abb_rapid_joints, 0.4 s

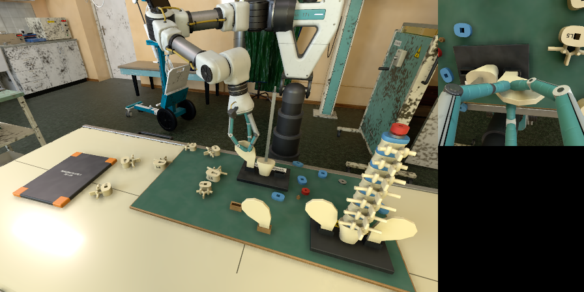R joints 87 53 -104 112 -92 67 0, 410 -124 852, -5 19 -98, -54 -83 -14, 5, tips 0 -7 199, 5 2 199, -12 7 200. Torso joints 369. Base. Camera 1051 3 1253, -80 -30 -52, -34 94 -1
MoveAbsJ [86.9,53.3,-104.0,112.4,-91.6,66.7,0.3], vmax, fine, tool0;
g_MoveTo 4.8;
Set_thumb [0.0,-7.4,198.5];
Set_index [4.9,1.6,199.0];
Set_middle [-12.0,7.0,199.8];
Set_torso [369.1];
Set_base [0.0,0.0,0.0];

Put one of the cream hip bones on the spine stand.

MoveAbsJ [86.5,53.2,-104.2,112.1,-92.0,66.3,0.2], vmax, fine, tool0;
g_MoveTo 0.0;
Set_thumb [0.0,-3.5,197.3];
Set_index [-5.9,1.4,195.7];
Set_middle [1.0,-0.2,194.8];
Set_base [0.0,0.1,0.0];
